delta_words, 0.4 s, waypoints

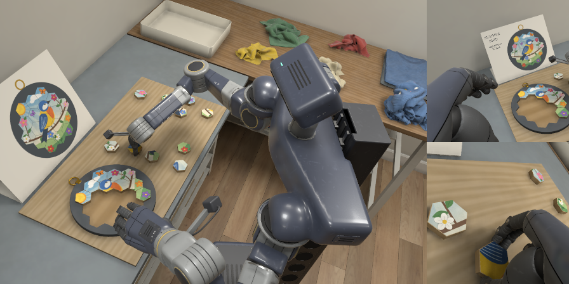R -154 1095 948, 0 100 0, -21 0 98, 45, tips 15 17 124, 23 77 125, 6 76 125, -10 40 62, -21 40 56. L -39 738 429, 1 87 50, 89 21 -39, 96, tips 15 12 123, 21 -106 124, 4 -106 125, -13 -107 122, -28 -104 102. Base. Camera 1122, 10 73 67, 99 -13 0

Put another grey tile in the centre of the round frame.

R left 1 up 28 near 6 ccw 2 close 15t500507499i500496500m500496499r500501496l500501497 L right 0 tipaway 0 B500500500
